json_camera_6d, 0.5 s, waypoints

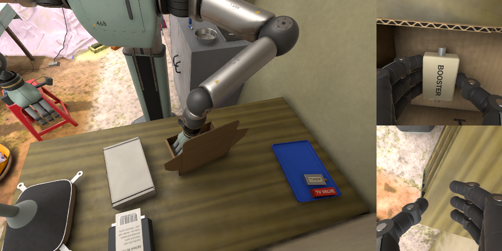R -547 -40 658, 9 62 78, 72 50 -48, 30, tips 0 -24 145, 23 23 146, 0 23 146, -23 23 146. L 0 109 712, -8 58 81, 90 -30 31, 41, tips 0 30 145, 23 -28 147, 0 -29 147, -23 -29 146. Base. Camera 674, 2 -56 -82
{"right": {"position": [-0.547, -0.040, 0.658], "rotation": [0.693, -0.603, 0.396, 0.715, 0.504, -0.484], "gripper": 0.030, "thumb": [0.000, -0.024, 0.145], "index": [0.023, 0.023, 0.146], "middle": [0.000, 0.023, 0.146], "ring": [-0.023, 0.023, 0.146]}, "left": {"position": [0.000, 0.109, 0.712], "rotation": [-0.425, -0.755, 0.500, 0.902, -0.303, 0.309], "gripper": 0.041, "thumb": [0.000, 0.030, 0.145], "index": [0.023, -0.028, 0.147], "middle": [0.000, -0.029, 0.147], "ring": [-0.023, -0.029, 0.146]}, "base": [0.000, 0.000, 0.000]}

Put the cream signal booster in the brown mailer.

{"right": {"position": [-0.547, -0.040, 0.658], "rotation": [0.693, -0.603, 0.396, 0.715, 0.504, -0.484], "gripper": 0.030, "thumb": [0.000, -0.025, 0.145], "index": [0.023, 0.022, 0.146], "middle": [0.000, 0.023, 0.146], "ring": [-0.023, 0.022, 0.146]}, "left": {"position": [0.000, 0.109, 0.713], "rotation": [-0.425, -0.755, 0.500, 0.901, -0.302, 0.310], "gripper": 0.048, "thumb": [0.000, 0.034, 0.145], "index": [0.023, -0.034, 0.147], "middle": [0.000, -0.033, 0.147], "ring": [-0.023, -0.034, 0.147]}, "base": [0.000, 0.000, 0.000]}
